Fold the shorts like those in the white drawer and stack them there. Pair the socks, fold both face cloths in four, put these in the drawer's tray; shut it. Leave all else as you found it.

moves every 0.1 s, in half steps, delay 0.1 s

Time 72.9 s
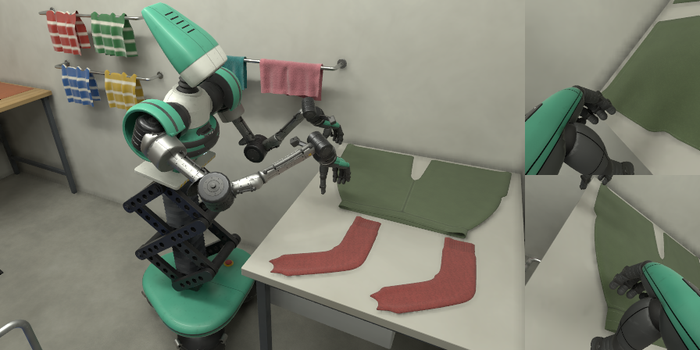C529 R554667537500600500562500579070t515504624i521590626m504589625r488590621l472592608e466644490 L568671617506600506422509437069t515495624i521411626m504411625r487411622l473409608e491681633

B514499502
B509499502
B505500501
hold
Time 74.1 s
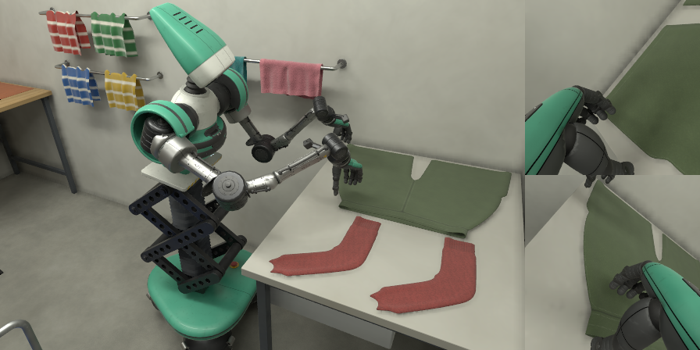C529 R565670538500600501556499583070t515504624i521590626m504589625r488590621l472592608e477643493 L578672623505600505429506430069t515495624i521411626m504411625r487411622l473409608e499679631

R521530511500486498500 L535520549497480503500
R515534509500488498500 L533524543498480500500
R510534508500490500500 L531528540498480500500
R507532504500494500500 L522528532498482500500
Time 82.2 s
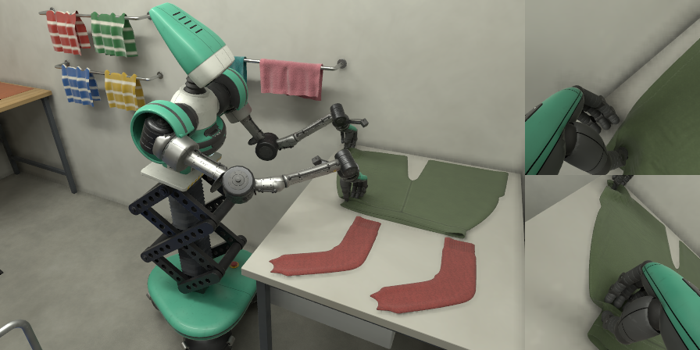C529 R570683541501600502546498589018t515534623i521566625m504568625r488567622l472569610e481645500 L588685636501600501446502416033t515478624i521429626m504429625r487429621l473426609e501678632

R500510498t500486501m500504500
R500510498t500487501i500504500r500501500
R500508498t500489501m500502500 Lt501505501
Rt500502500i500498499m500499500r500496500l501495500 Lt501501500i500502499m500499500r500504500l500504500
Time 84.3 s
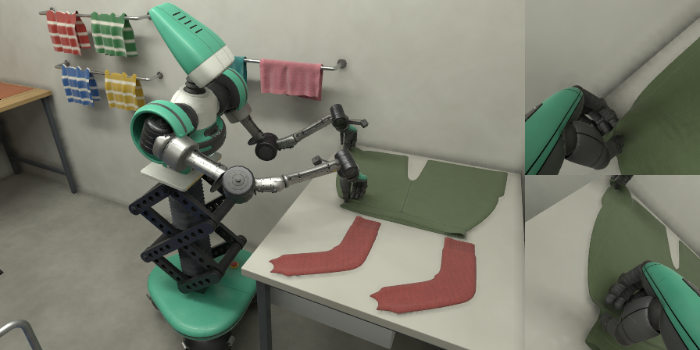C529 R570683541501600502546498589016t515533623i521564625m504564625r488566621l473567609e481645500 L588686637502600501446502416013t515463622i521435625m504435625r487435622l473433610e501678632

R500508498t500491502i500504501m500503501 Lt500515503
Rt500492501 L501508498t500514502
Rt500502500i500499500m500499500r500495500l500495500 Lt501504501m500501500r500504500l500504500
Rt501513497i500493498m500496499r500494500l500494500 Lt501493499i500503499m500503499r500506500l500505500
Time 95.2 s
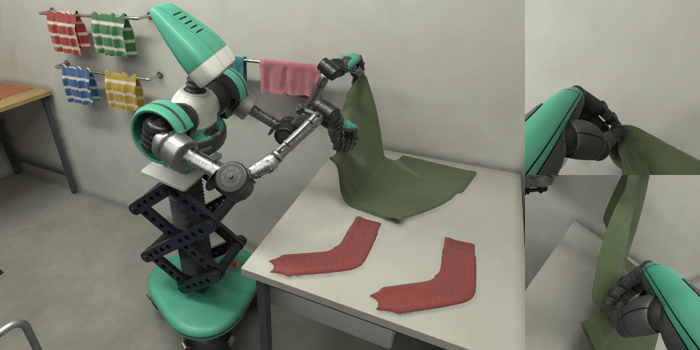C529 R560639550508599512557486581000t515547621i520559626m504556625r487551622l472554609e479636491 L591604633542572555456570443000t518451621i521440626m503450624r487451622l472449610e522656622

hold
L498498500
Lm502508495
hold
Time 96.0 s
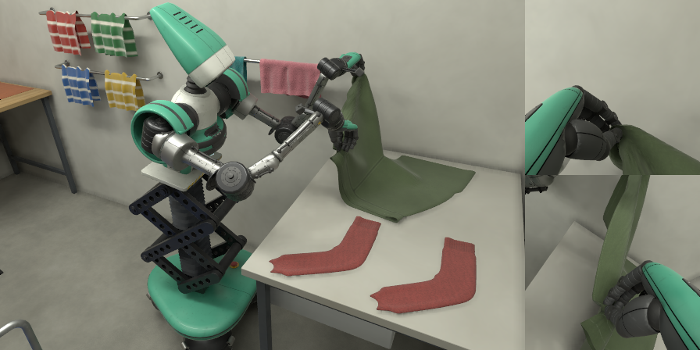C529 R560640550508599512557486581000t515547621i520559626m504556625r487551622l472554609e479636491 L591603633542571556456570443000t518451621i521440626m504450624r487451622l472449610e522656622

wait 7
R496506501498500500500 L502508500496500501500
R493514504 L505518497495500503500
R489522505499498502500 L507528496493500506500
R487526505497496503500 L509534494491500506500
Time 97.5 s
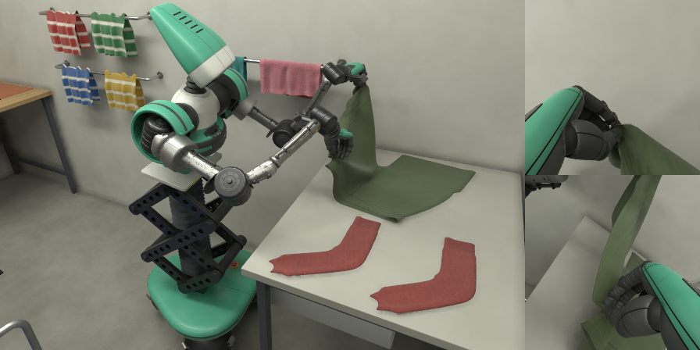C529 R557648551506599508555490583000t515547621i520558626m504555625r487551622l472554609e477640491 L594615631536580548451560436000t518451621i521440626m504450624r487451622l472449610e520658619

R485528506497496503500 L509540494489500507500
R487528505 L511538493490500509500
R491524504498498500500 L509530494491500506500
R493518504499498502500 L505522495495500503500
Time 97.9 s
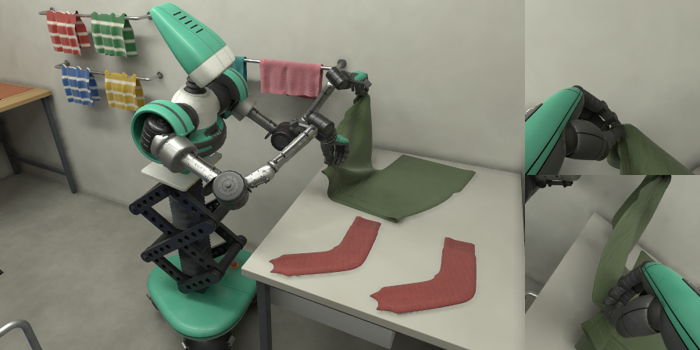C529 R554654553504600507553492585000t515547621i520558626m504555625r487551622l472554609e476643490 L596624630532585541448552432000t518451621i521440626m504450624r487451622l472449610e518660617

R494510501 L501512498497500503500
L500504500
hold
hold
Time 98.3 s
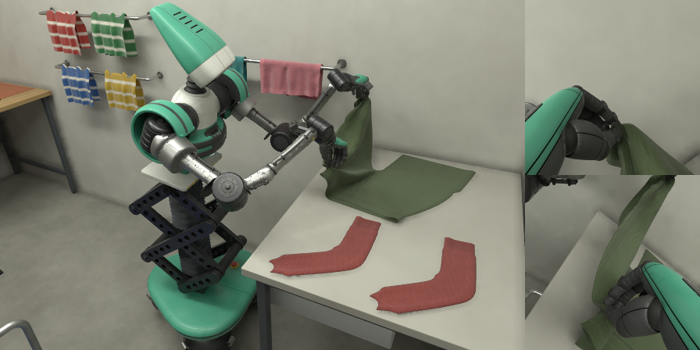C529 R553657553503600506552493585000t515547621i520558626m504555625r487551622l472554609e475644490 L597627629530587539448550431000t518451621i521440626m504450624r487451622l472449610e518661616

hold
hold
L498496500
hold
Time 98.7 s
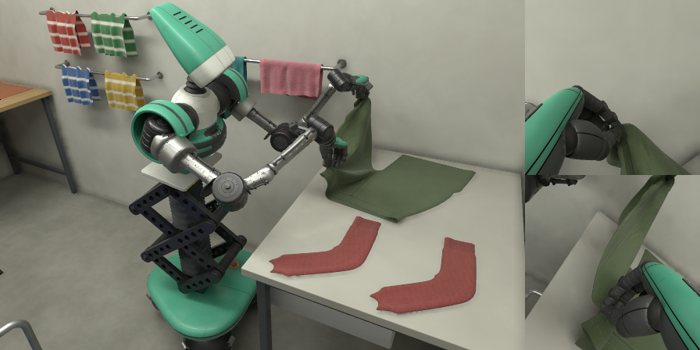C529 R553657553503600506552493585000t515547621i520558626m504555625r487551622l472554609e475644490 L597627629530587539448550431000t518451621i521440626m504450624r487451622l472449610e518661616

hold
hold
hold
hold
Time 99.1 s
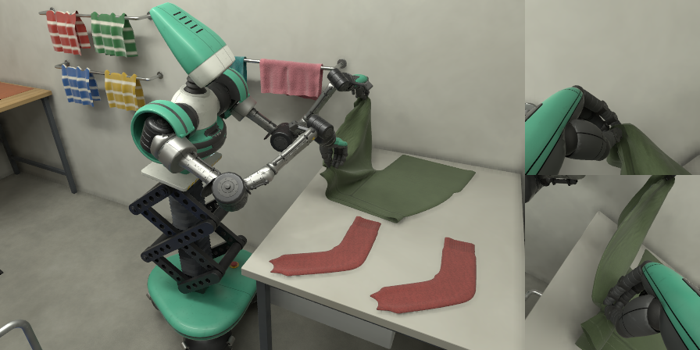C529 R553657553503600506552493585000t515547621i520558626m504555625r487551622l472554609e475644490 L596626629530587539448550431000t518451621i521440626m504450624r487451622l472449610e518661616

hold
hold
B502501499
B506503497
B511505494
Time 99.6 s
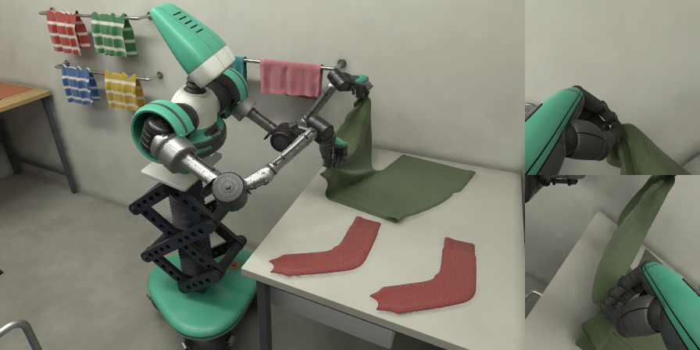C529 R554656553503600506552493585000t515547621i520558626m504555625r487551622l472554609e476644490 L597626629531587539447550431000t518451621i521440626m504450624r487451622l472449610e519661616

B517508491
B522511488
B526513486
B529514485
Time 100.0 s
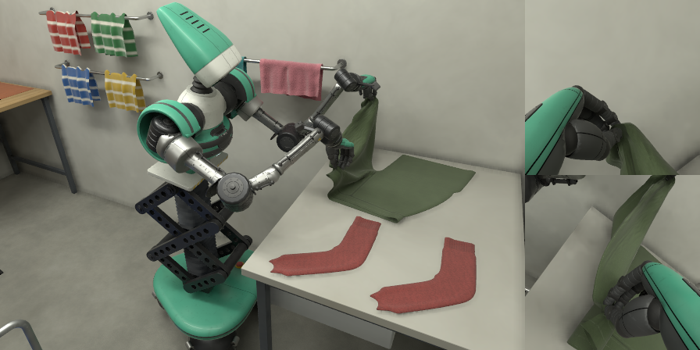C529 R560656550504600506554493584000t515547621i520558626m504555625r487551622l472554609e480644489 L605626625532587539446550432000t518451621i521440626m504450624r487451622l472449610e526661614

B533515483
B535516481
L502500499 B537517480
B537517480
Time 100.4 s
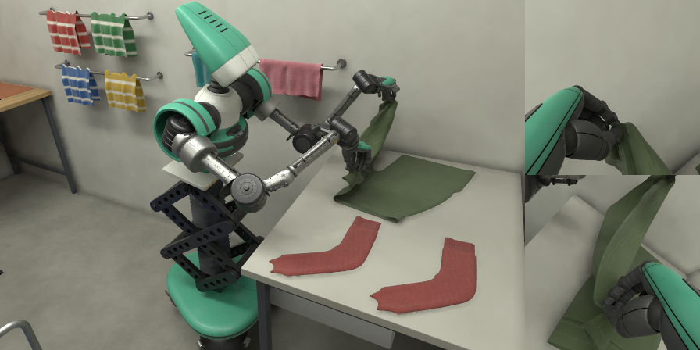C529 R573656544504600506559493581000t515547621i520558626m504555625r487551622l472554609e490644487 L622626617533587537442550435000t518451621i521440626m504450624r487451622l472449610e543661610

B537517480
B536517481
B534516482
B532515484
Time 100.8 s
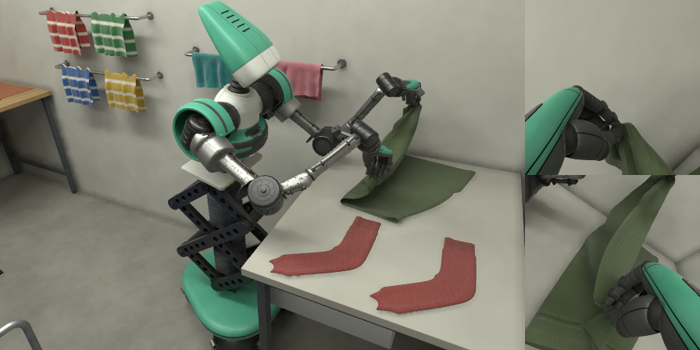C529 R590657535504600506564493577000t515547621i520558626m504555625r487551622l472554609e504644483 L643626604536587535438550439000t518451621i521440626m504450624r487451622l472449610e565660602

R498498501 B528513485
B524511487
B519509490
B514507493
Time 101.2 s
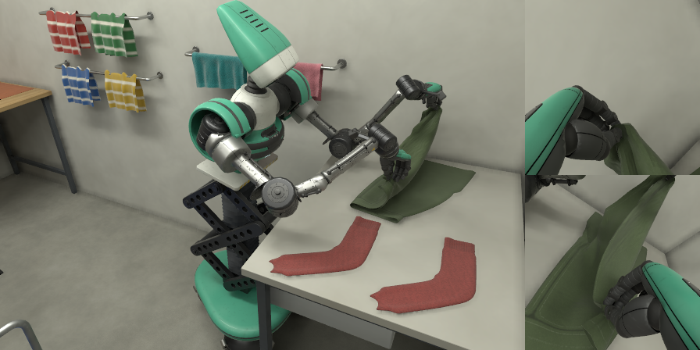C529 R599657529504600505567493574000t515547621i520558626m504555625r487551622l472554609e511644481 L656627596537587533436550441000t518451621i521440626m504450624r487451622l472449610e575661598

B509504495
hold
hold
hold
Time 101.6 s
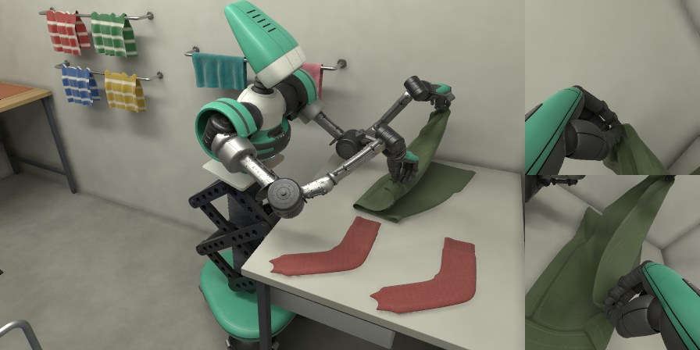C529 R603657526504600505568493573000t515547621i520558626m504555625r487551622l472554609e514644480 L660627593537587533435550442000t518451621i521440626m504450624r487451622l472449610e580660595

hold
hold
hold
hold
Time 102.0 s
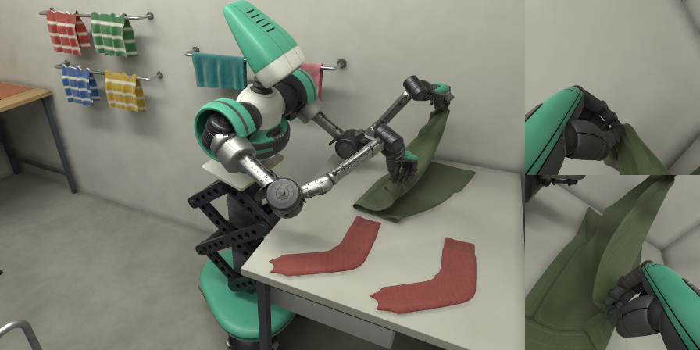C529 R602657526504600505568493573000t515547621i520558626m504555625r487551622l472554609e514644480 L660626593537587533435550442000t518451621i521440626m504450624r487451622l472449610e580661595

hold
hold
hold
hold
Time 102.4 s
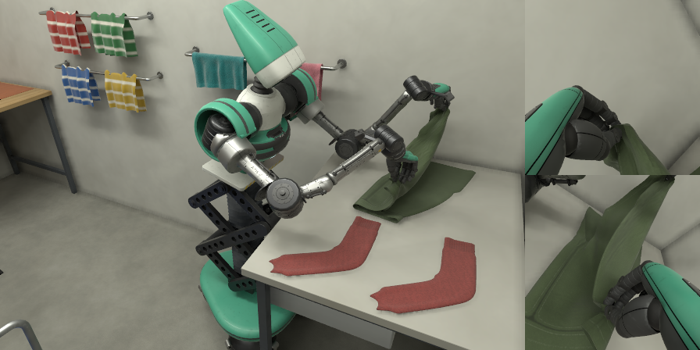C529 R602656526504600505568493573000t515547621i520558626m504555625r487551622l472554609e514644480 L660626593537587533435550442000t518451621i521440626m504450624r487451622l472449610e580661595

hold
E502500
E515492
E537478
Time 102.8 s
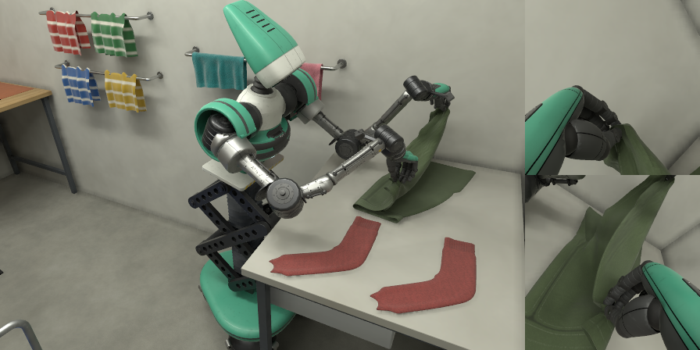C529 R603657526504600505568493573000t515547621i520558626m504555625r487551622l472554609e514644480 L660626593537587533435550442000t518451621i521440626m504450624r487451622l472449610e580661595

E555467
E556466
hold
hold
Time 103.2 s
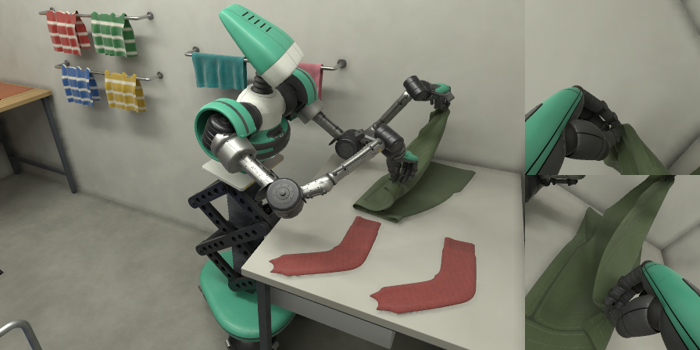C529 R603657526504600505568493573000t515547621i520558626m504555625r487551622l472554609e514644480 L660626593537587533435550442000t518451621i521440626m504450624r487451622l472449610e580661595

hold
hold
hold
hold
hold
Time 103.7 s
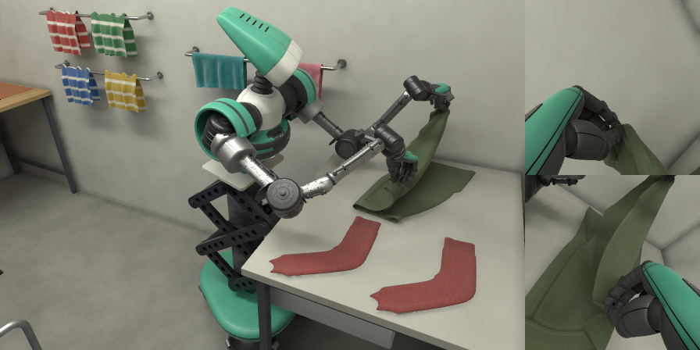C529 R603657526504600505568493573000t515547621i520558626m504555625r487551622l472554609e514644480 L660626593537587533435550442000t518451621i521440626m504450624r487451622l472449610e580661595

R500502500 L506506497498500502500
R502506498 L511512494496500503500
R502512498 L517520493495500505500
R504514497498498500500 L522524490493498507500
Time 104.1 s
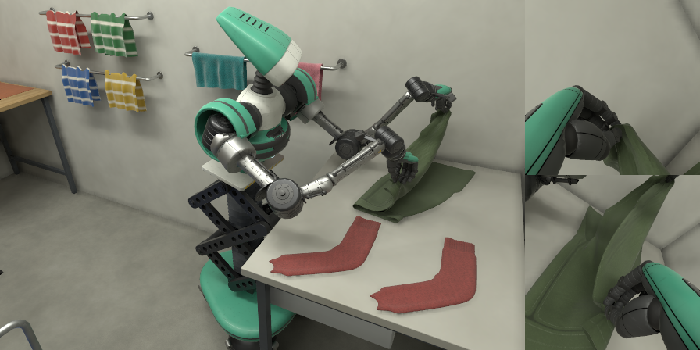C529 R603657526504600505568493573000t515547621i520558626m504555625r487551622l472554609e514644480 L661628592536588531434548442000t518451621i521440626m504450624r487451622l472449610e580660595

R504514497 L524526489493498507500
R504514497 L522528488493500507500
R501514496500498500500 L522530490493500507500
R501514496 L520528490493498507500
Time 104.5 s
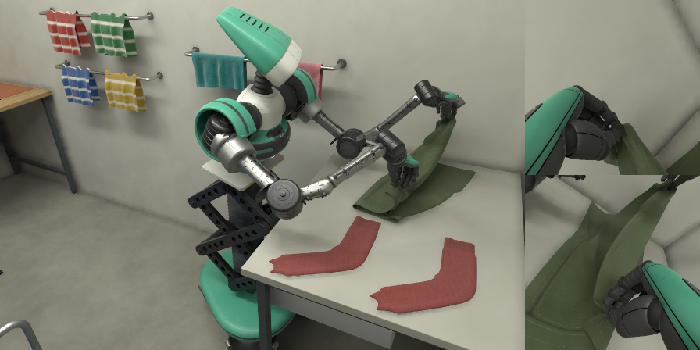C529 R604661525504600505567494574000t515547621i520559626m504555625r487551622l472554609e514645481 L666635589530591527432541439000t518451621i521440626m504450624r487451622l472449610e581658593

R503514495498498500500 L520528490493498507500
R503516495 L520530490493500505500
R504514497501498504500 L519530492493500505500
R504514497503498506500 L519530492493500507500
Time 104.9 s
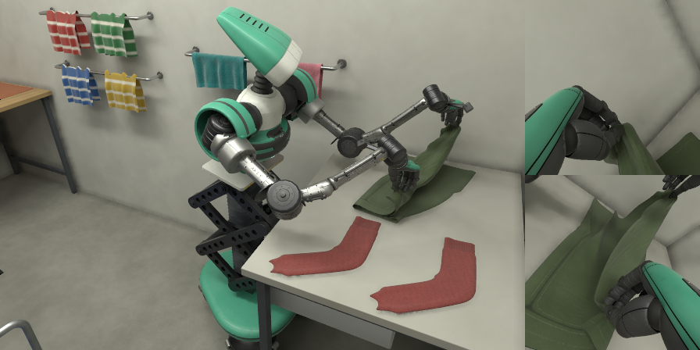C529 R604664524503600504566495575000t515547621i520559626m504555625r487551622l472554609e513646481 L671642587525594523431534436000t518451621i521440626m504450624r487451622l472449610e581657591

R505514495503498507500 L518530490493500507500
R505514495504498509500 L518532490493500507500
R504514497504498511500 L517534493493500507500
R503514495504498511500 L517534493493500507500
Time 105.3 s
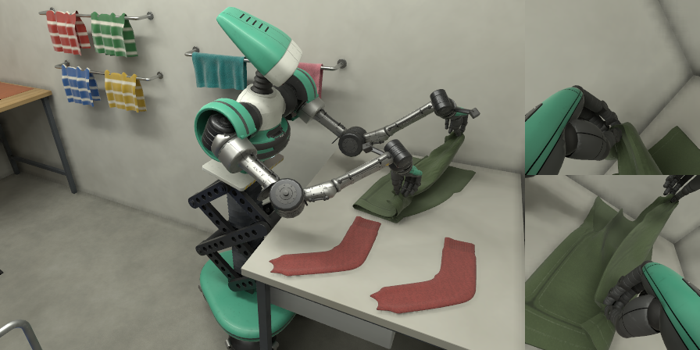C529 R605667523497600507565496576000t515547621i520559626m504555625r487551622l472554609e515646483 L674649585519596518429527435000t518451621i521440626m504450624r487451622l472449610e582655590

R505516495504498509500 L517532493491500506500
R505514495504498509500 L515530493493500505500
R503512495502498510500 L511528496495500505500
R502508498501498506500 L507522497495500505500
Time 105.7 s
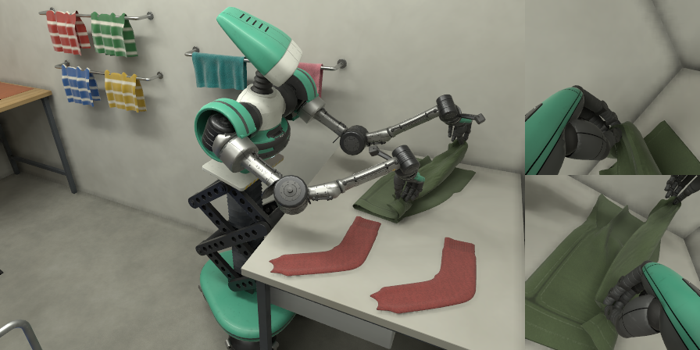C529 R606671522488599510564500577000t515547621i520559626m504555625r487551622l472554609e519645486 L678657583514598513428519433000t518451621i521440626m504450624r487451622l472449610e583653590

L504510497
R500500500500500502500
hold
R498498500500500500500
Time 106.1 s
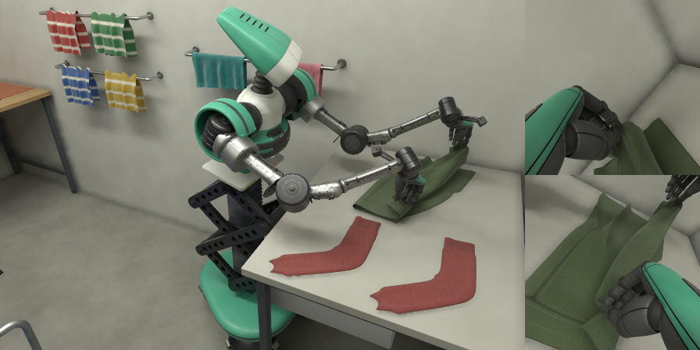C529 R607671522487599511564500577000t515547621i520559626m504555625r487551622l472554609e519644487 L678658582513599511428517433000t518451621i521440626m504450624r487451622l472449610e583653590

hold
R500500500
hold
hold
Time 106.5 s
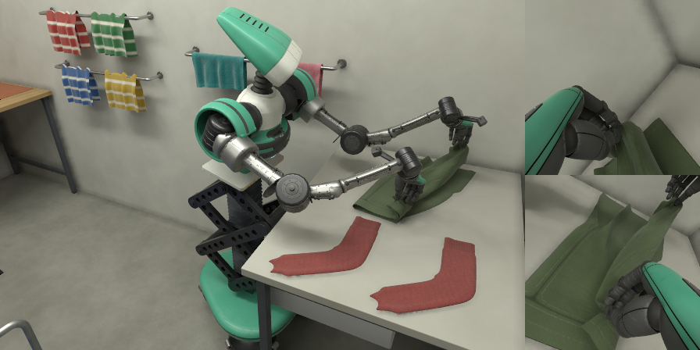C529 R606671522487599511564500577000t515547621i520559626m504555625r487551622l472554609e519644487 L678658582513599511428517433000t518451621i521440626m504450624r487451622l472449610e583653590

hold
R494492503 L494490503502500498500
R489484506 L487480507
R483476509500500498500 L480470510504500497500
R480470512 L476462513506498497500
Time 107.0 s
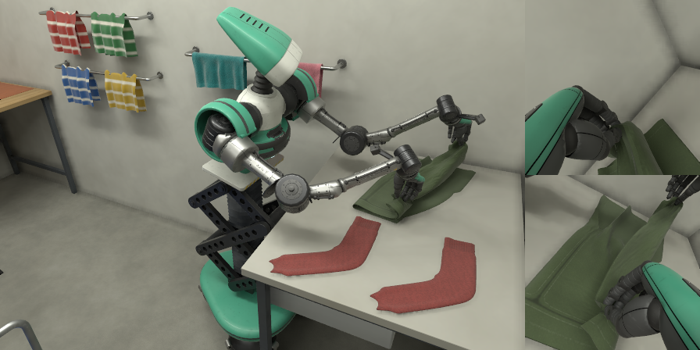C529 R605669523487599510563500577000t515547621i520559626m504555625r487551622l472554609e519644486 L677656583514598512428519433000t518451621i521440626m504450624r487451622l472449610e583653590

R478468514 L474460515505498495500
R478468514502500498500 L472462516505498495500
R478470514 L472466516505498495500
R476472515 L472466516505500495500
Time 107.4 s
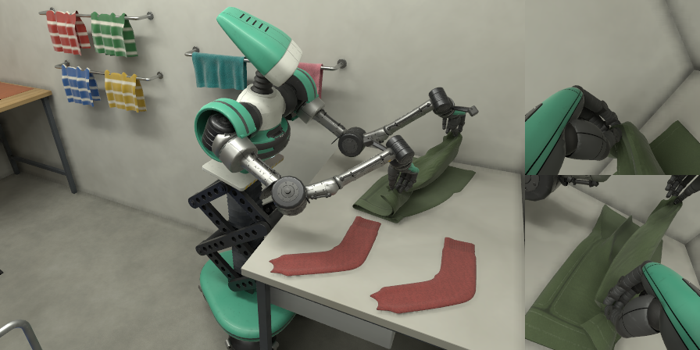C529 R601663526489599511564499577000t515547621i520559626m504555625r487551622l472554609e517645484 L671648587518597516430524433000t518451621i521440626m504450624r487451622l472449610e582655590

R476474515500500500500 L471466516505500495500
R476474515500500498500 L469466518506498497500
R476476515 L469470518506498497500
R474476515 L471472516505498495500
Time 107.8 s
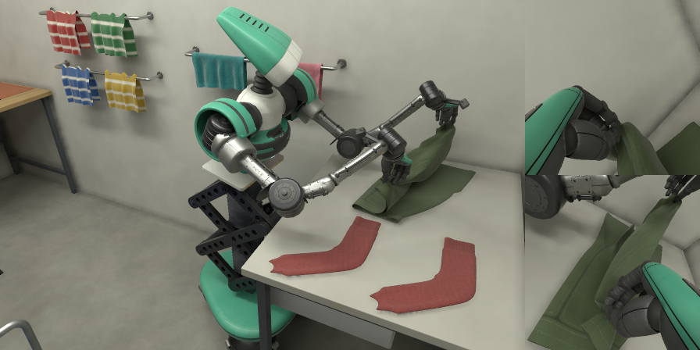C529 R596658529490599510563498577000t515547621i520559626m504555625r487551622l472554609e515645482 L665641590521596520431529434000t518451621i521440626m504450624r487451622l472449610e580657591

R474476515502502500500 L469472516505498495500
R475478517502502498500e489496488 L469474518505498495500
R473480518500500498500 L467476519505498495500
R471478518500498498500 L467474519506498497500
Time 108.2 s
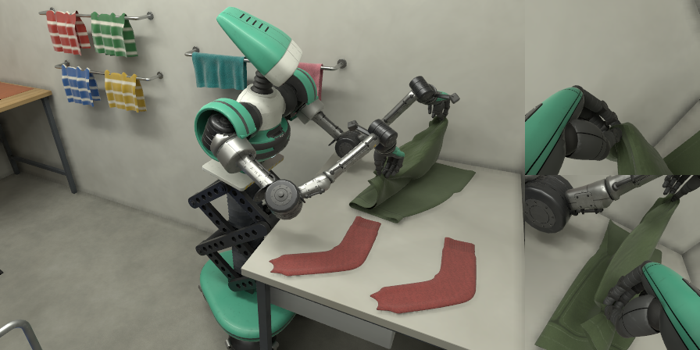C529 R590653533491599510564498577000t515547621i520559626m504555625r487551622l472554609e512644479 L658634595525594525433535434000t518451621i521440626m504450624r487451622l472449610e579660594

R471478518499498496500 L465474519506498497500
R471478518501498496500 L463476521505496495500
R469478518502498498500 L463476521505496495500e501510518
R469480518500498498500 L463476521505498495500
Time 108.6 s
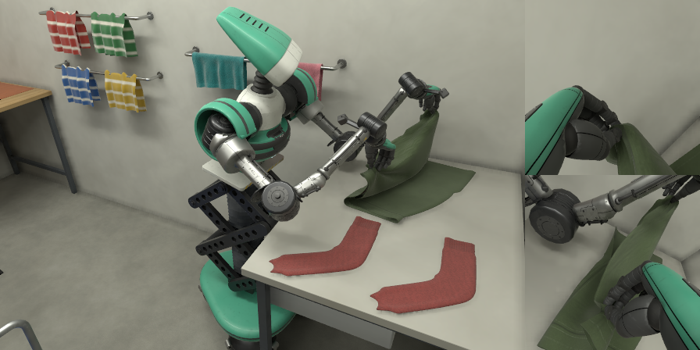C529 R583649537494599511563496578000t515547621i520559626m504555625r487551622l472554609e510645478 L651629599528592529436540434000t518451621i521440626m504450624r487451622l472449610e579662596

R469484520499498496500 L462480524505498495500
R471486520499496496500 L462482524505496495500
R471492518 L461486522506496497500
R473496518500498498500 L463492521506496497500
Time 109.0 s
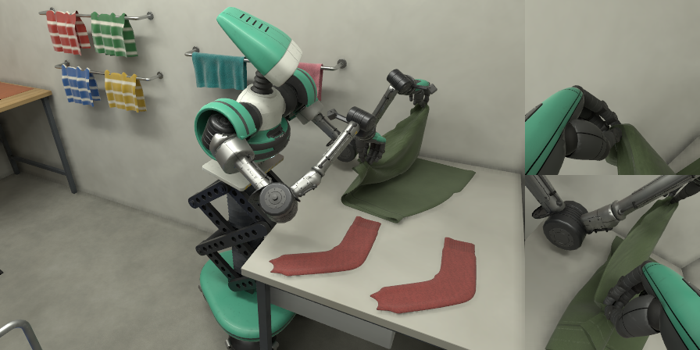C529 R578646541496599510561495579000t515547621i520558626m504555625r487551622l472554609e509645477 L644625604530590532439544434000t518451621i521440626m504450624r487451622l472449610e578664599

R473504518 L463498521504498497500
R473508518 L463502521502498498500
R473516518 L465508521
R474520515 L465516521e477522507
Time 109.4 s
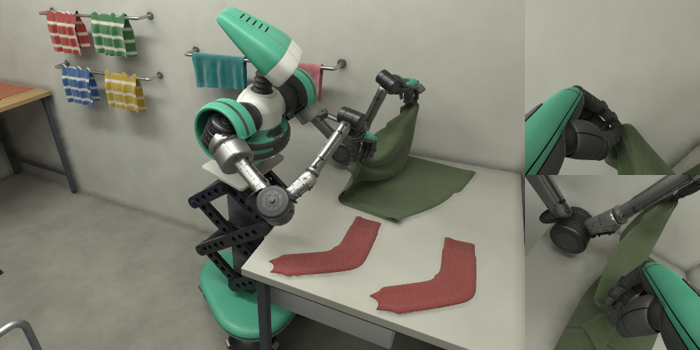C529 R572647545496599509561495579000t515547621i520558626m504555625r487551622l472554609e507647476 L636625608532588534441547435000t518451621i521440626m504450624r487451622l472449610e576668602

R476526515 L463522521500498502500e471526508
R476530515 L465524521e470526512
R480526514 L473522518500498500500e474524513
R484522511 L478518512
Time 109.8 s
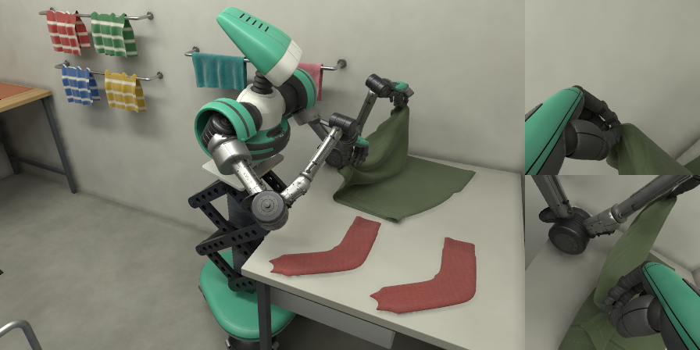C529 R567654548496599509561495579000t515547621i520558626m504555625r487551622l472554609e503651476 L629630613531588535441547434000t518451621i521440626m504450624r487451622l472449610e571673604

L489510506
R498502500 L496504503
hold
hold
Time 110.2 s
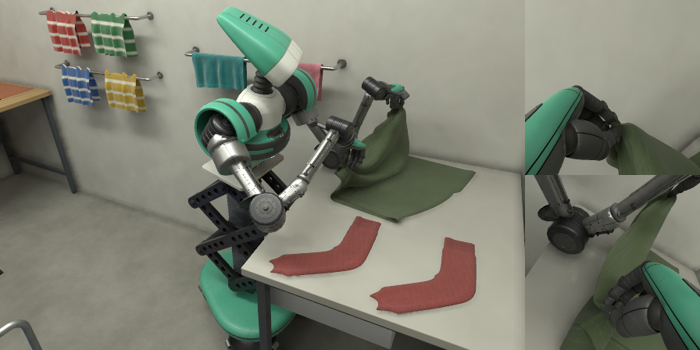C529 R566656549496599509561495579000t515547621i520558626m504555625r487551622l472554609e501652476 L626632614531588535441547434000t518451621i521440626m504450624r487451622l472449610e568676606

hold
hold
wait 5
R504498497 L507498495
R509498494502500502500 L516498489
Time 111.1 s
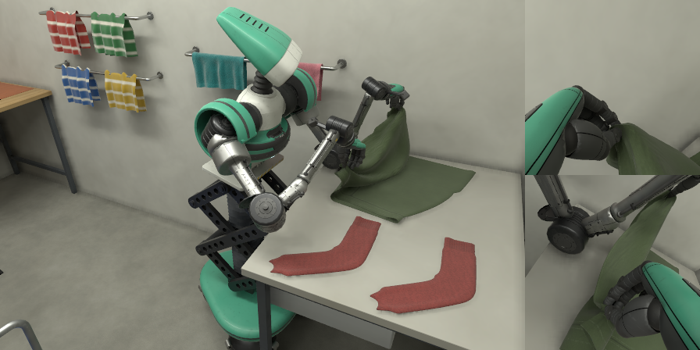C529 R566656549496599509561495579000t515547621i520558626m504555625r487551622l472554609e501652476 L627632614531588535441547434000t518451621i521440626m504450624r487451622l472449610e568676606

R516496489 L525500483498500502500
R520496486502502502500 L530500478
R520496486501502504500 L532498477498502500500
R520498488501500504500 L531498480498502500500
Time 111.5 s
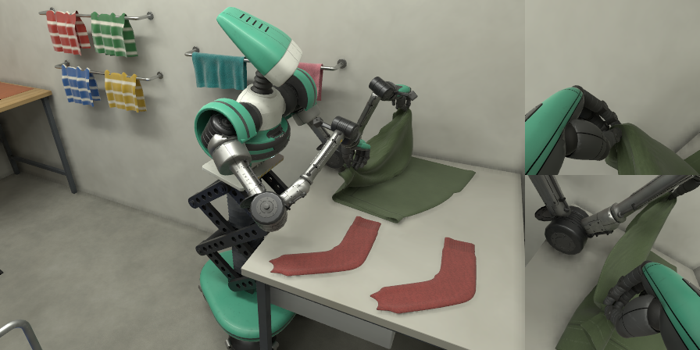C529 R569655546495599511561494579000t515547621i520558626m504555625r487551622l472554609e502652476 L632632610530589534441546433000t518451621i521440626m504450624r487451622l472449610e569674603

R520498488503500504500 L531500482
R520500488503500504500 L531500480498502502500
R520502488501500504500 L529502480494500503500
R520502488501500504500 L527506482495500505500
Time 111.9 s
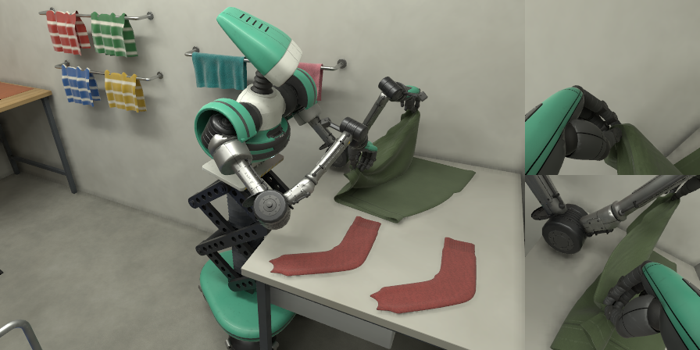C529 R574655544492599513562495579000t515547621i520558626m504555625r487551622l472554609e504651477 L639632606529590533439543433000t518451621i521440626m504450624r487451622l472449610e572671600

R518506488503500506500 L528512484495500505500
R518508488503500506500 L526516485493500503500
R518510488501500506500 L526520485493500503500
R518510488501502506500 L526522485495500505500
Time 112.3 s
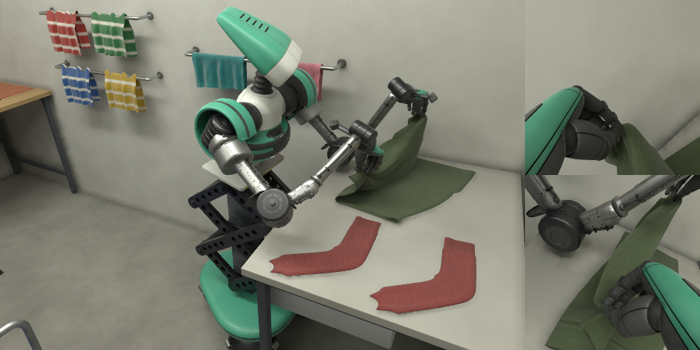C529 R578656541488598514562496579000t515547621i520558626m504555625r487551622l472554609e506650478 L645635602525593528438538431000t518451621i521440626m504450624r487451622l472449610e573668596

R518512488502502508500 L526526485495498505500
R518514488502500508500 L526528485495498505500
R516516489503500506500 L526528485494500503500
R516516489503500506500 L524528485494500503500
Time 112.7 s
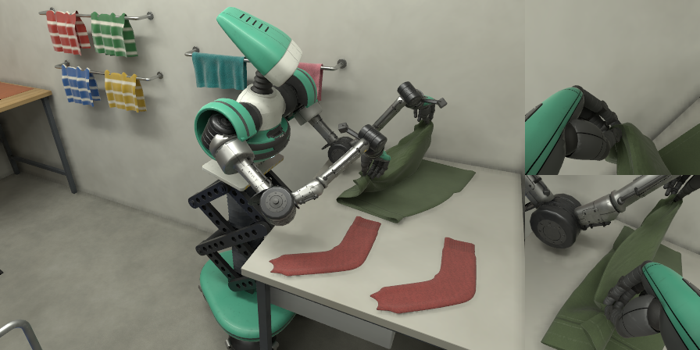C529 R582659539482597516562499578000t515547621i520558626m504555625r487551622l472554609e509650479 L650642598521595525437533429000t518451621i521440626m504450624r487451622l472449610e573667594

R518514488501500506500 L524530485493500505500
R518514490501500506500 L526530485493500505500
R518514490501502506500 L526528487495500505500
R518514488503502506500 L526524487494498503500
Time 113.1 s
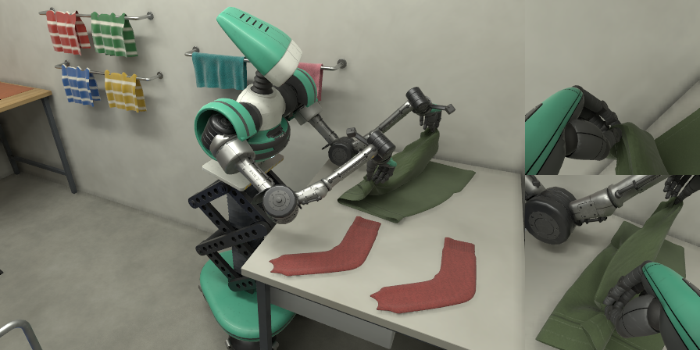C529 R586663536477596518563500578000t515547621i520558626m504555625r487551622l472554609e511650481 L656649595517596520436526428000t518451621i521440626m504450624r487451622l472449610e574665592

R518512488503500507500 L526522485494498503500
R518512488504500509500 L526522485495500505500
R518512488502500510500 L526522485495500505500
R518512488502500510500 L526522485494498503500
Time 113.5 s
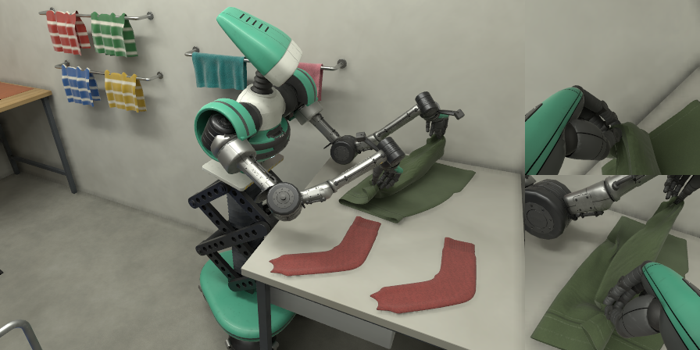C529 R589665534472594520563502578000t515547621i520558626m504555625r487551622l472554609e513649483 L661654592514598517436522426000t518451621i521440626m504450624r487451622l472449610e575663591

R518512488503500507500 L526524485494498503500
R518512488504502509500 L526522487494498503500
R518512488504502509500 L526522487494498503500
R518512488504500509500 L526522487494498503500
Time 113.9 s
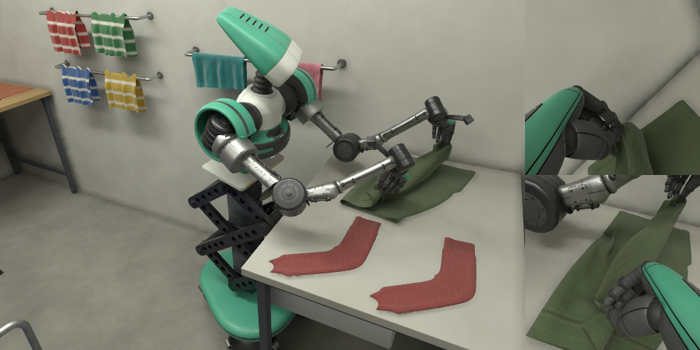C529 R593667531466591523563504577000t515547621i520558626m504555625r487551622l472554609e517647486 L667659588511599513437517425000t518451621i521440626m504450624r487451622l472449610e577660589

R518512488502500510500 L526522485494498503500
R516512489502500510500 L526520487494498503500
R513510491503500507500 L522518490494500503500
R509508494 L517512493496500503500
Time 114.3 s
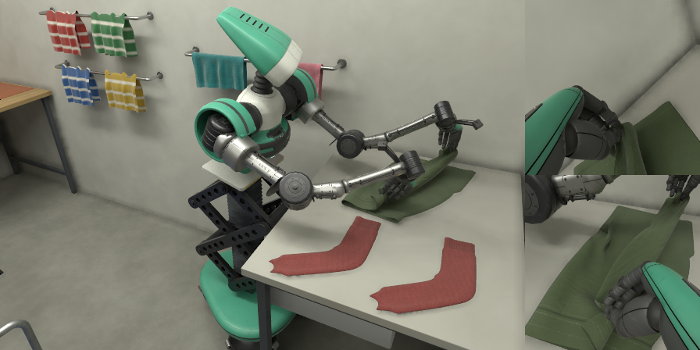C529 R597670529459587526563507578000t515547621i520558626m504556625r487551622l472554609e522644490 L673664585507599509437512423000t518451621i521440626m504450624r487451622l472449610e580655588

R506504497500500502500 L507506495
hold
hold
hold
